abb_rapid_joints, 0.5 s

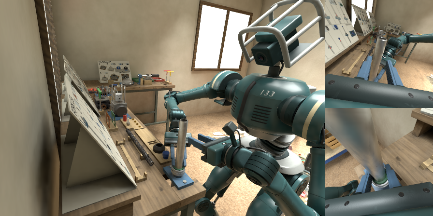R joints 57 47 -74 121 -115 43 1, 414 -13 68, 27 73 -63, 94 -34 1, 33. L joints 17 21 -7 124 -89 72 -38, 400 54 209, 18 -97 -14, -98 -18 -1, 35. Torso joints 312. Base. Camera 722 462 488, -40 -86 -33, -91 40 7
T_ROB_R: MoveAbsJ [56.6,46.6,-74.0,121.3,-115.1,42.7,1.1], vmax, fine, tool0;
T_ROB_R: g_MoveTo 32.7;
T_ROB_L: MoveAbsJ [17.4,21.3,-6.7,123.7,-88.9,72.3,-37.9], vmax, fine, tool0;
T_ROB_L: g_MoveTo 34.7;
Set_torso [312.5];
Set_base [0.0,0.0,0.0];

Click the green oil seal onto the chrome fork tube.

T_ROB_R: MoveAbsJ [58.2,46.4,-73.3,122.1,-113.7,45.5,2.1], vmax, fine, tool0;
T_ROB_L: MoveAbsJ [17.6,21.3,-6.7,123.7,-88.9,72.4,-37.7], vmax, fine, tool0;
